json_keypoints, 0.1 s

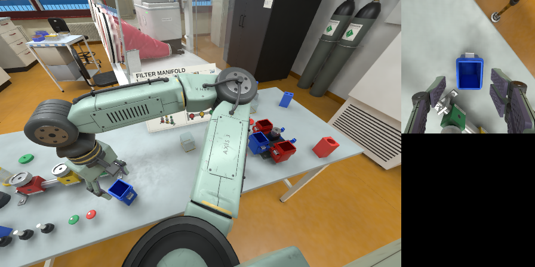R 505 174 124, 0 -1 -100, -74 67 0, 69. Base. Head -17 46. Camera 233 -23 549, 67 -20 -72, -29 -96 0
{"arm": {"points": [504.9, 174.8, 244.2, 537.9, 144.1, 124.4, 472.1, 204.3, 124.0]}, "base": [0.0, 0.0, 0.000], "head": [-0.298, 0.801]}

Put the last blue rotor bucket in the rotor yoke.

{"arm": {"points": [504.3, 178.0, 235.2, 537.2, 148.5, 115.0, 471.4, 208.7, 115.4]}, "head": [-0.297, 0.801]}
